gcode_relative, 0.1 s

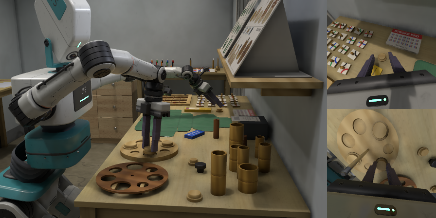R 406 -85 45, -8 -9 -99, 76 -65 0, 37. L 677 625 47, 61 35 -71, 50 -87 0, 53. Base. Camera 579 -1248 458, -10 97 -23, 99 10 -2

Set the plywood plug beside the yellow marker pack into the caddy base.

T1 G91 G1 X0.2 Y0.8 Z-1.9 A0.0 B0.0 C0.0 S26.6
T2 G91 G1 X5.1 Y2.4 Z-6.2
